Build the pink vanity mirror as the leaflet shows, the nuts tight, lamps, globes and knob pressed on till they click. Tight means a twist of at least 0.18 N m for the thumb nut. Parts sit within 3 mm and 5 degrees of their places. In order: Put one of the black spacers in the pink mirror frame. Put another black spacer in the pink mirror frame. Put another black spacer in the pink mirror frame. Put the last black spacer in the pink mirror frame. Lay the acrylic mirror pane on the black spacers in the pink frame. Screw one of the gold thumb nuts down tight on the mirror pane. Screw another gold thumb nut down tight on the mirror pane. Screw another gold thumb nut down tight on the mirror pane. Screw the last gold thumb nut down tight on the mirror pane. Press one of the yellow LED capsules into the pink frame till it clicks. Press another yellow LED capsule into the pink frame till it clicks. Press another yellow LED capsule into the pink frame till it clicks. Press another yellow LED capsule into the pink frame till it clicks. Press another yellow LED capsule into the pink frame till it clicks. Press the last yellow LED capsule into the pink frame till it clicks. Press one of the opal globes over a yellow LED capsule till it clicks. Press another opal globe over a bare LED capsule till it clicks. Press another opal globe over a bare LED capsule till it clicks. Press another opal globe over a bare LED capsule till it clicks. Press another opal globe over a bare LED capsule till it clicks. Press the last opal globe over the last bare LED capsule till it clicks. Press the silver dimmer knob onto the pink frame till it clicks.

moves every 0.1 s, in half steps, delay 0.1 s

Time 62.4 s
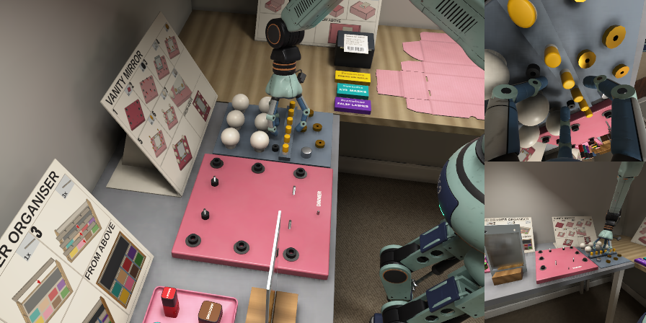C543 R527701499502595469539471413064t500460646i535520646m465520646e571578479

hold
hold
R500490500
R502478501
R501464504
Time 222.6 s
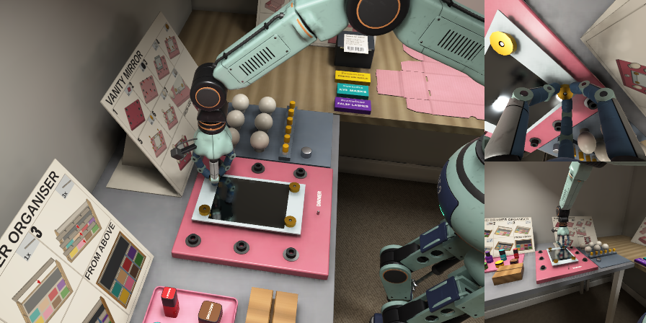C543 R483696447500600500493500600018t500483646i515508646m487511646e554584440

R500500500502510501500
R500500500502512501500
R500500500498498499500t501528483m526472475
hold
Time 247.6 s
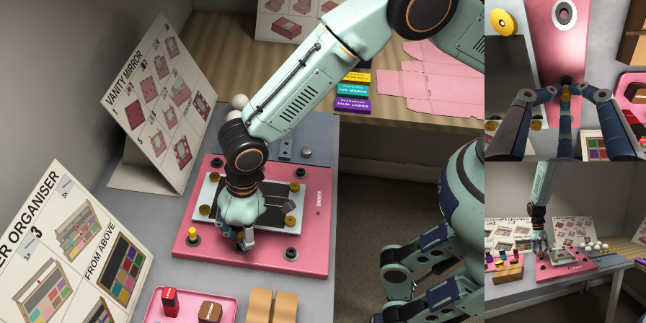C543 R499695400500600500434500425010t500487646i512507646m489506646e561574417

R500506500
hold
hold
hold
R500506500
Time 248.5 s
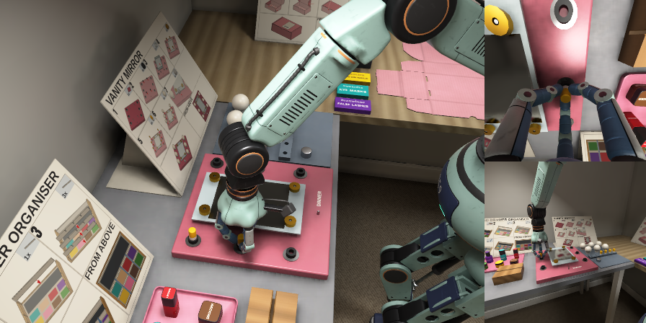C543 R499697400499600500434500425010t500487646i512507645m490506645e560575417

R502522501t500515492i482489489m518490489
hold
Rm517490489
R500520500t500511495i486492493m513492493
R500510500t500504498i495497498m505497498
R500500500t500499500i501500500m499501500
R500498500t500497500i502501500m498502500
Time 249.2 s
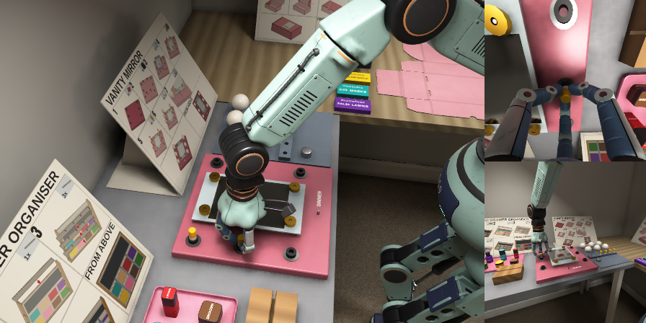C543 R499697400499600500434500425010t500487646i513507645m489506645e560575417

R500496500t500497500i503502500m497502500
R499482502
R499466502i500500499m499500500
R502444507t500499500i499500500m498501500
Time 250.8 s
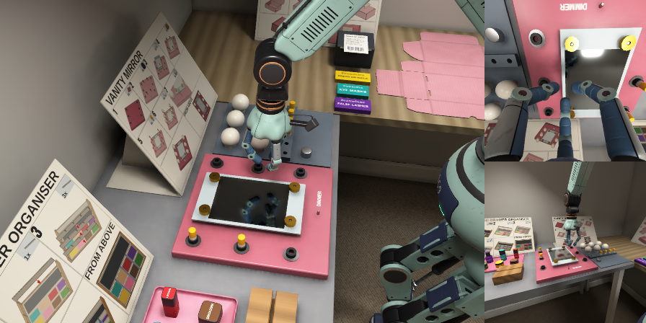C543 R515682448500600499435499424022t500481646i517510646m484509646e574556441

R532514596503498499500
R532518596
R532518594
R532520594
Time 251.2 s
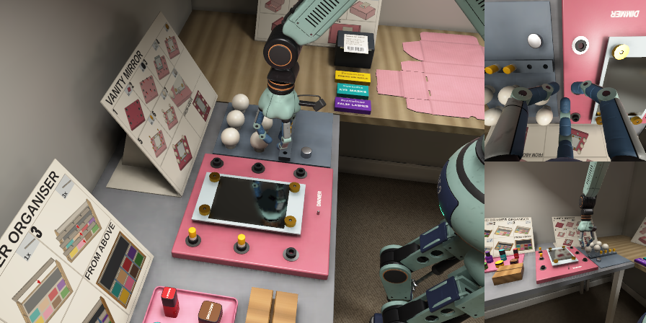C543 R522685468500600500435500424022t500481646i517510646m484509646e575557450

R531522592
R528524582500498500500
R525524573
R516522550
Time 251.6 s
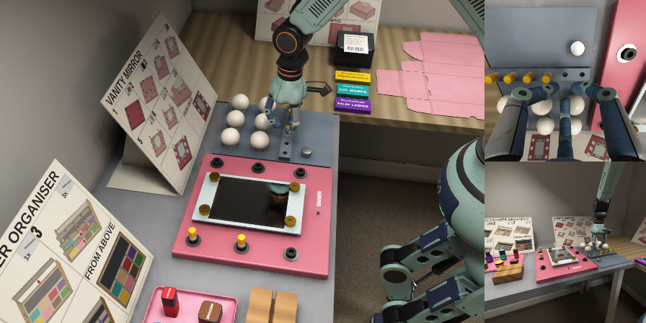C543 R528690488500600499436499423022t500481646i517510646m484509646e576560461

R508518531
R504510512
hold
hold
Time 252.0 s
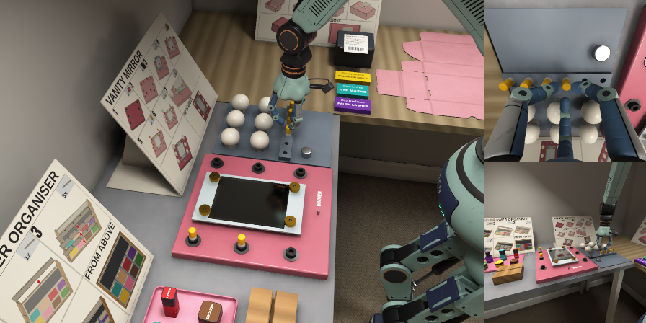C543 R531693496500600499436500423022t500481646i517510646m484509646e575563466

hold
R501518498
R499534496
R499534497
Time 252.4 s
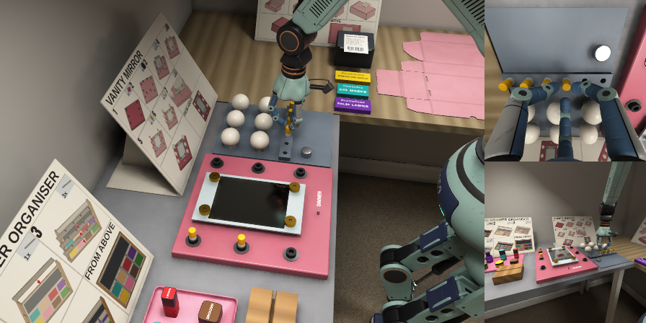C543 R531695495500600500436500423022t500481646i517510646m484509646e575563466

R500524500t500505500i497498500m504498500
R500516500
Rt500505500m504498500
R500502500t500505500i497498500m504498500
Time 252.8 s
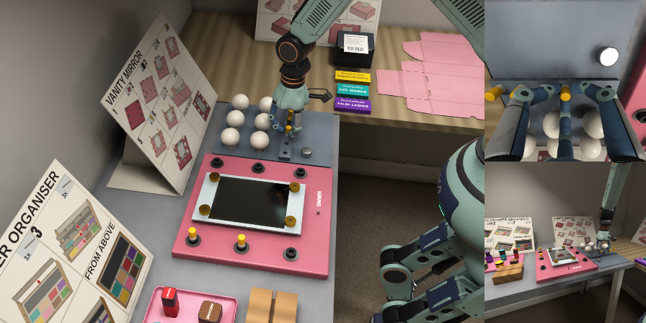C543 R531700495500600500436500423017t500484647i515509646m486508647e572567467

Rt500505500i497498500m504498500
Rt500501500i500501500m501500500
Rt500506496i493496496m508495495
R500498500t500511493i485491491m515491490
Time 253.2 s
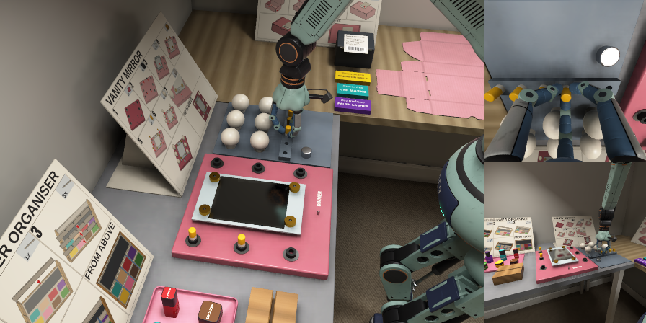C543 R531701495500600500436500423013t500487647i514508647m488508647e572567467

R500484500t500516491i480488487m520488486
R499464496t500515492i481489488
R499448478m518489488
R498438457
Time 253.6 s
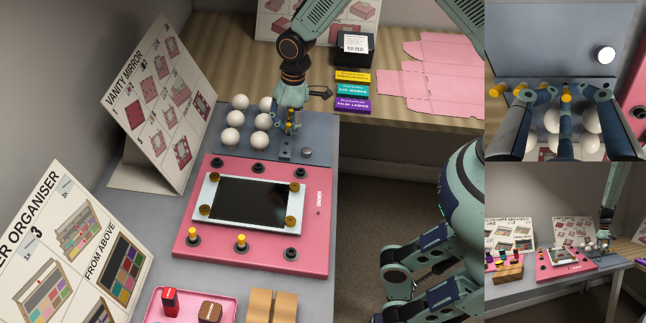C543 R531697495500600500436500423010t500488646i513507646m489507646e574564466

R496444428
R494462404
R493476394
R494482392
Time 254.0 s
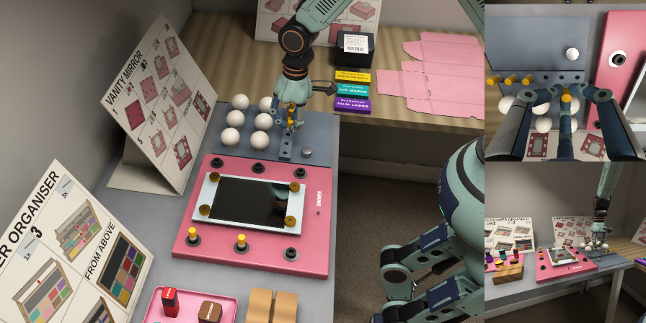C543 R530686480500600500436500423010t500488646i513507646m489507646e579555456

R493488389500502500500
R492492391
R492496391
R493498389
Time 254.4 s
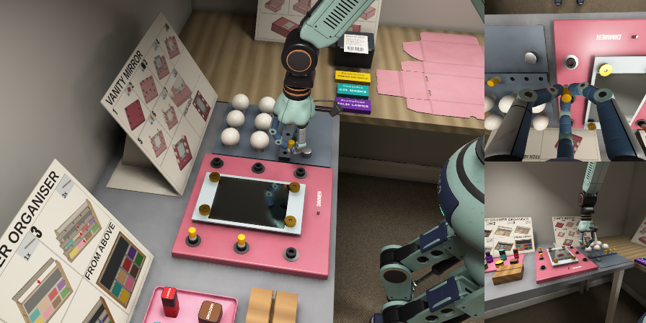C543 R529683457500600501435501424010t500488646i513507646m489507646e580551444

R493500389498502499500
R494502392
R495506390
R495508390497500501500
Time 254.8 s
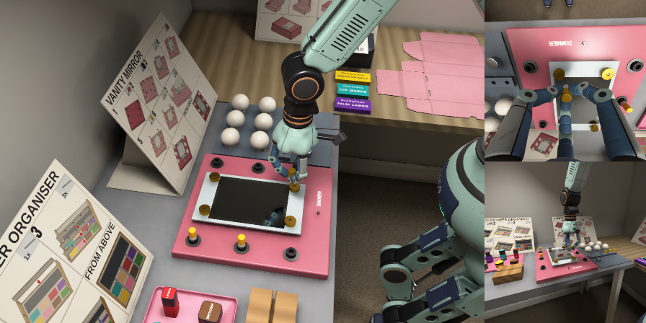C543 R527683433500600501435501424010t500488646i513507646m489507646e579551434

R494512392
R492516391497502501500
R494522404
R495526420
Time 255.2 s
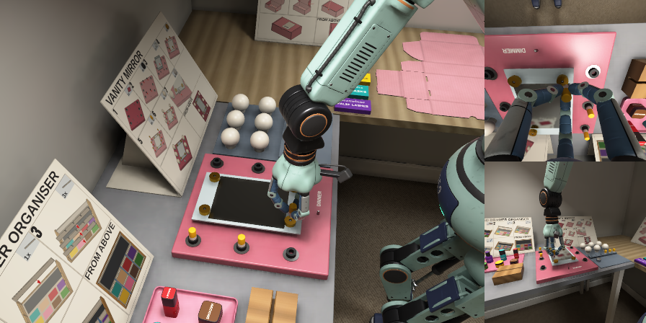C543 R525685409500600501434501425010t500488646i513507646m489507646e577554422

R496526446
R499524472
R500514489
hold
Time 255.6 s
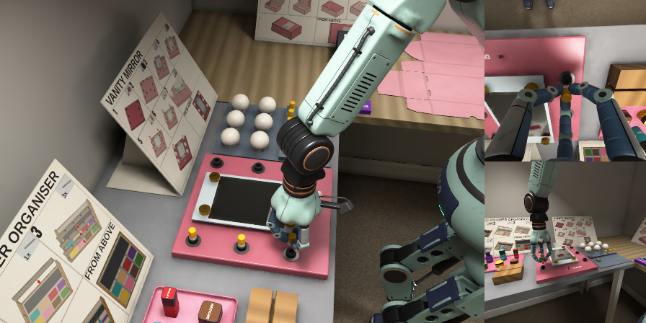C543 R525691396500600501434500425010t500488646i513507646m489507646e573559416

hold
hold
R501502503
R501504504
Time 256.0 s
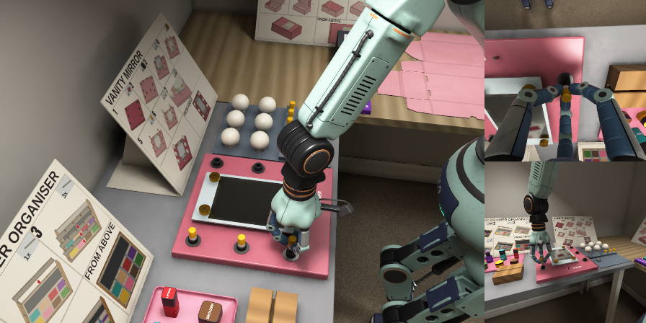C543 R525691396500600500434500425010t500488646i513507646m489507646e573559415

R501506503
R502508501
R500510500
R500508500
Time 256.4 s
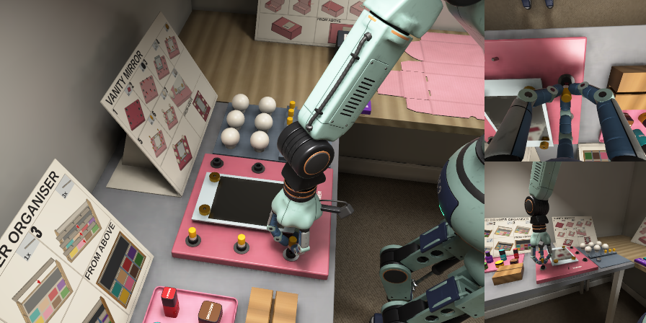C543 R525693396500600500434500425010t500488646i513507646m489507646e572560415

R500508500
R500508500
R500508500
R500510500
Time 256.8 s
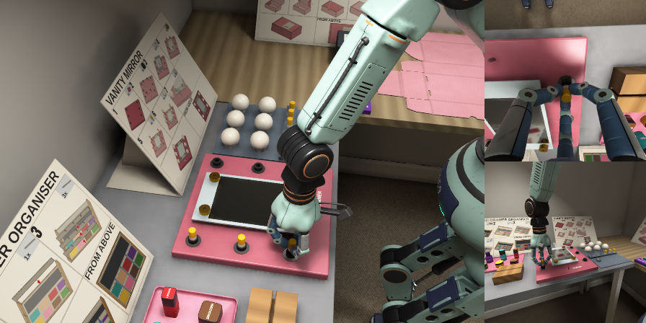C543 R525695396500600500434500425010t500488646i513507646m489507646e571561415

R499508502
hold
hold
R500508500
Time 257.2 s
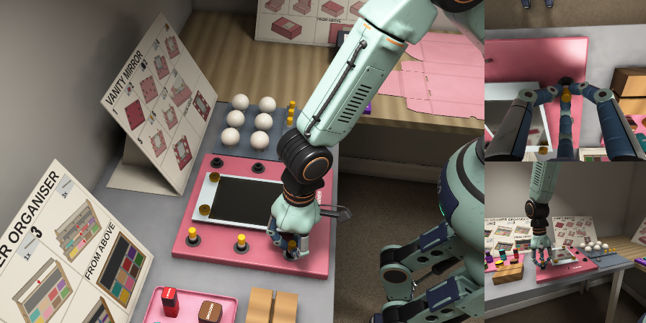C543 R525696396500600500434500425010t500488646i513507646m490507646e571562415

R500514500
R500518500t500512494i484491490m515491491
R502524501t500513493i482490489m516490490
R502524501t500514492m518489488
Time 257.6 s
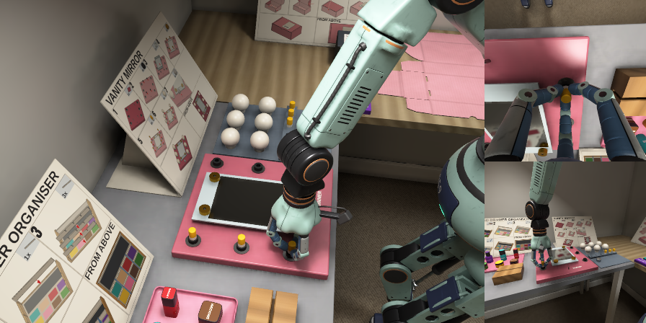C543 R525697396499600500434500425010t500488646i513507645m490507645e570562415

hold
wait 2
R499510502t500507497i490495496m509494495
R499500502t500500501i499500500m501500500
R499498502t500498500i502501500m498501500
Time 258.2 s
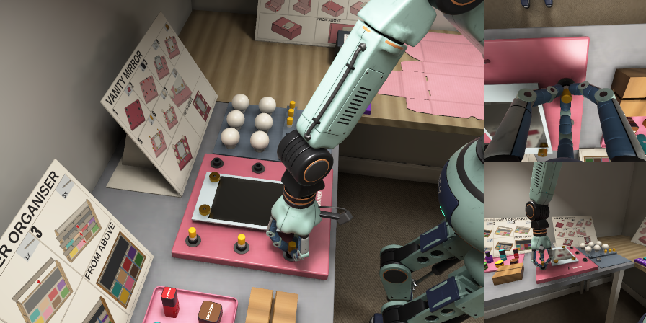C543 R525697396500600500434500425010t500488645i513507645m490507645e570563415

R499494502t500496500i503502500m497502500
R500482500t500497499
R499464502t500500499i499499499m500499499
R500444517t500499500i499499500m499500500
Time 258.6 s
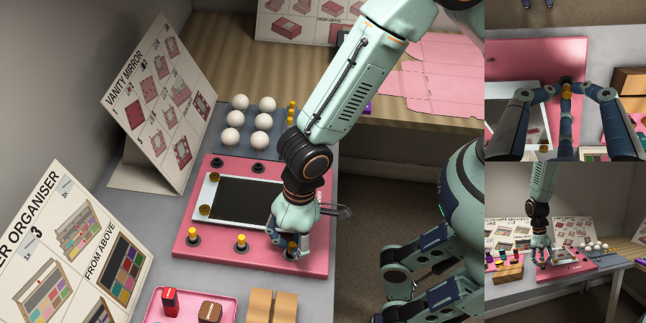C543 R525694396500600500434500425017t500484645i516509645m487509645e571561415

R503434539t500498500m498501500
R506444568501502498500t500497501i500500501m497501501
R506462591501502498500t500497501i501501501m497501501
R505476604m498501501
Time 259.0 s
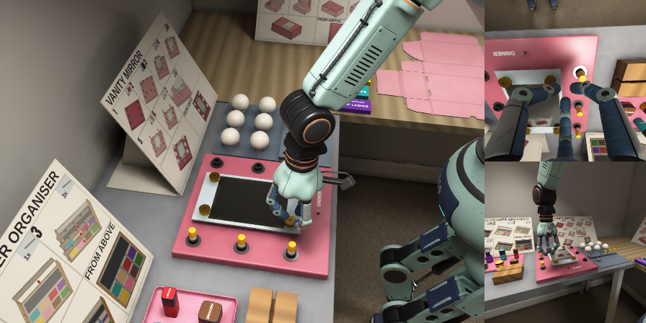C543 R526682407500600500433500425019t500483645i515509646m485509645e578553421

R508488609t500498501i501501501
R508496609
R506500608500502500500
R507504606
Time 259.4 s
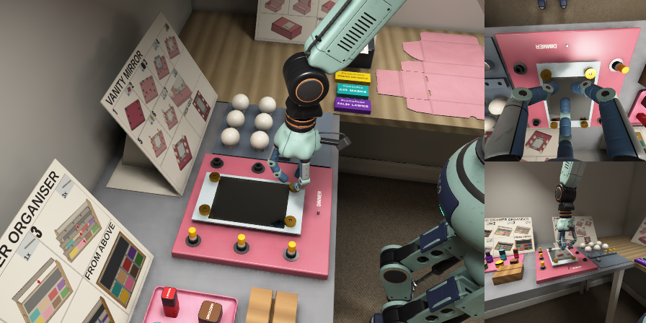C543 R527679430500600499433499426022t500481647i517510647m484509646e582549432

R508508609503502499500
R509510607
R506512608
R506516608
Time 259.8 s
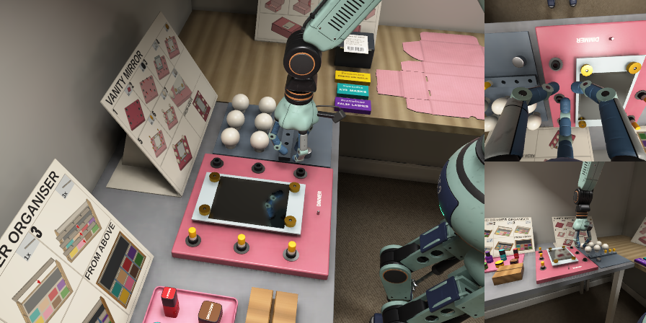C543 R529681454500600499432499426022t500480647i517510647m484509646e582550442

R507518606
R509518607502502501500
R509520607
R507524606
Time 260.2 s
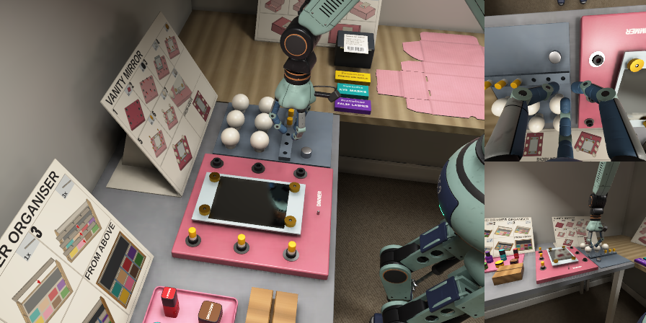C543 R531684477500600499432499427022t500480647i517510647m484510646e580553453

R505526604
R507526594503502499500
R506526579
R504524554
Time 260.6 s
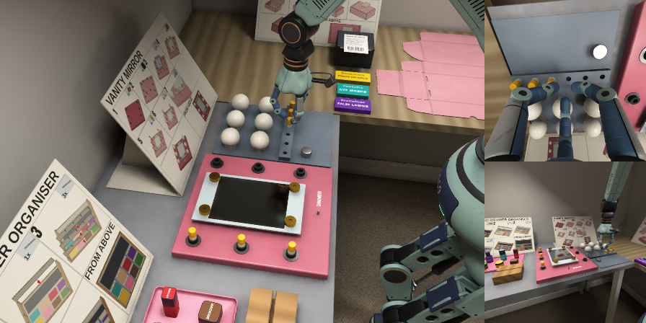C543 R532690499500600499431500427022t500480647i517510647m484510646e578560465

R503520533
R500510513
R499504502
R500500500
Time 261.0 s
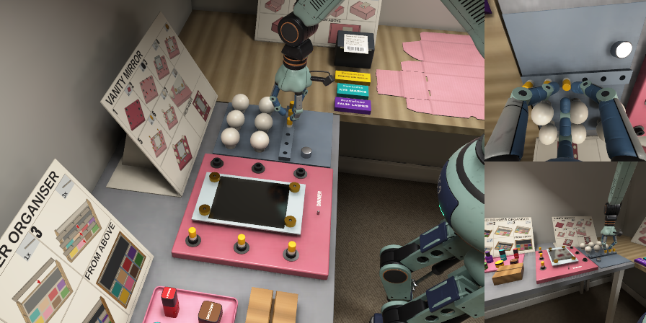C543 R533693505500600500431500428022t500480647i517510647m484510646e576564470

hold
R500502500
R499516497
R499532496
R499534497
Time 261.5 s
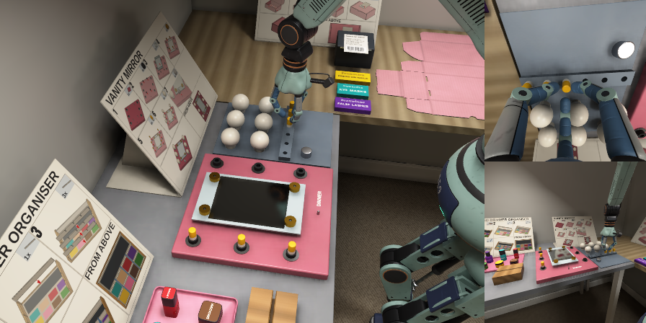C543 R533696505500600500431500428022t500480647i517510647m484510646e576565471

R501526498t500505500i495497500m503498501
R500514500
R500508500t500505500i495497500m504498500
Rt500505500i495497500m505497500
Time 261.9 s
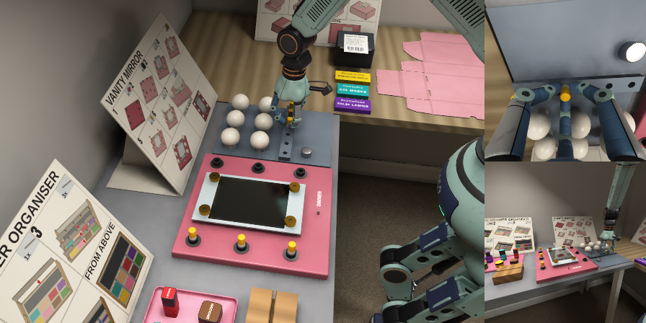C543 R533701504500600500431500428015t500484647i513508647m486508647e573568472

Rt500501500i499500500m505497500
Rt500503498i495497497m504498498
Rt500509495i488493492m511494493
R500498500t500513494i484491490m514492490
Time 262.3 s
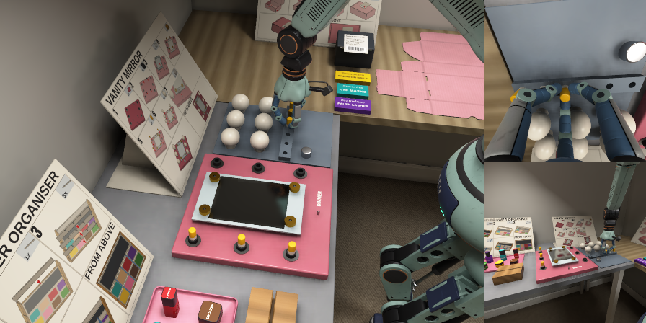C543 R533701504500600500431500428012t500485647i512507647m488507647e573569472

R500484500t500512494
R498468499
R492450493
R481436483
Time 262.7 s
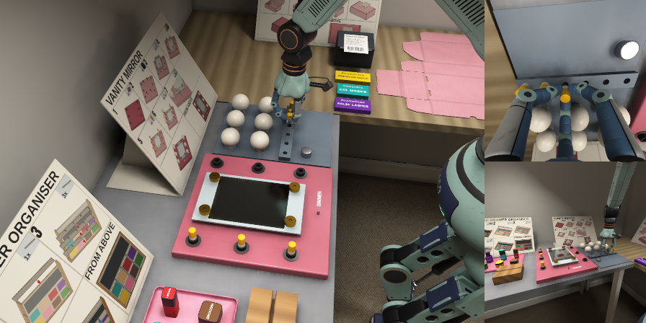C543 R532696504500600500431500428010t500487646i511507646m488507646e575566471

R459442466
R439456451
R429472443
R426482440
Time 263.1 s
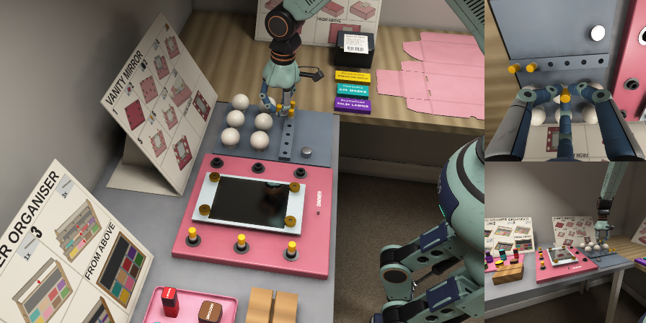C543 R522685496500600500431501428010t500487646i511507646m488507646e576561464

R426490440499498502500
R425494437499498502500
R425500437
R425506437500498500500
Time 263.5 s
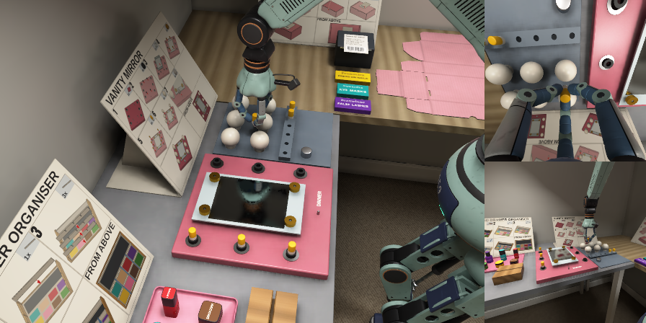C543 R506682482500600500432500427010t500487646i511507646m488507646e570565458

R426512440i485490491m514492491
R428518440499498502500i486491492m514492492
R436524447
R449530458499498502500t500512494i484490490m515491491
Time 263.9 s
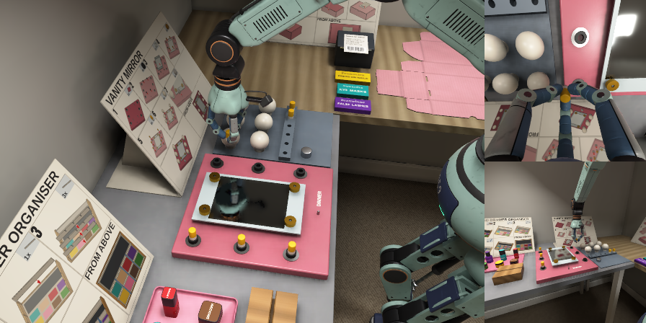C543 R490686469501600500433501426010t500487646i512506646m489507646e561574452

R467530473t500514493i482489488m517490489
R484524486t500512494i483490490m515491491
R495514496t500510495i486491492m513492493
Rm513492492
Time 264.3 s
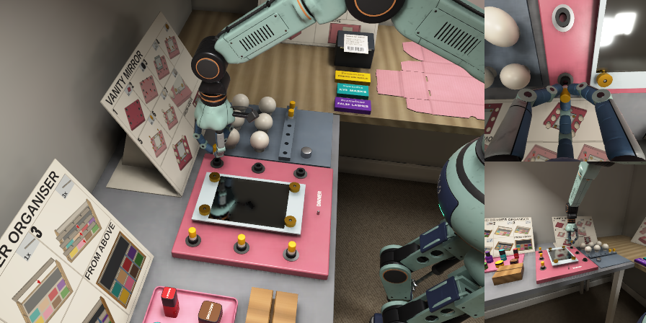C543 R484691464500600500434500425010t500487646i511506646m489507646e556583449

hold
hold
R500500500
R500504500
R502508501
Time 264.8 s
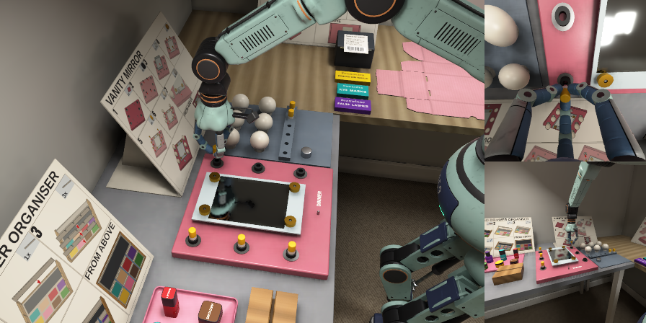C543 R484691464500600500433500425010t500487646i511506646m488507646e556583449

R502510501
R500510500
R500512500
R500512500
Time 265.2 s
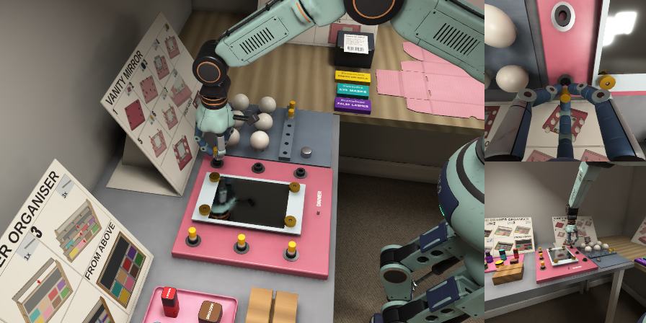C543 R484693464500600500433500425010t500487646i511506646m488507646e555584449

R500512500
R500508500
hold
hold
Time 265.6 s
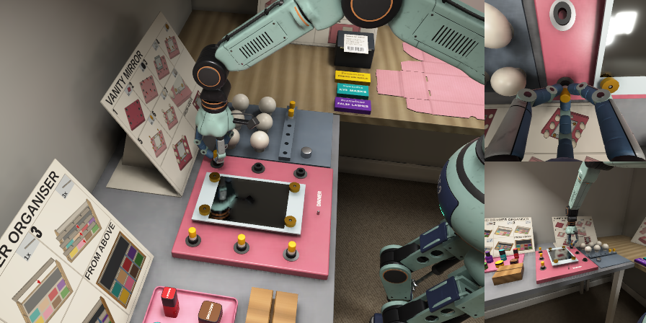C543 R484696464500600500433500425010t500487646i512506646m488507646e555585449

hold
R500508500
R500514500
R500518500
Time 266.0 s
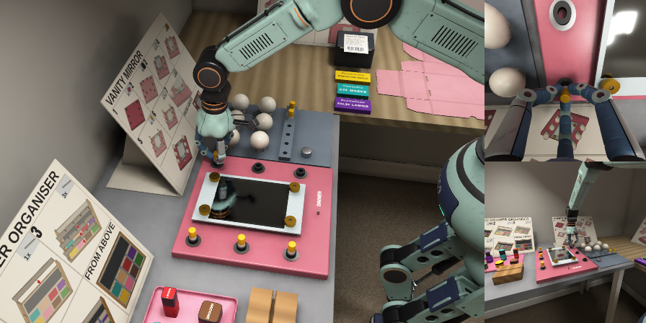C543 R484696464500600500433500425010t500487646i512506646m489507646e555586449

R500524500t500512494i483491490m515491491
R500524500t500514493i482490489m516491490
R500522500t500515492i480489487m519489488
hold
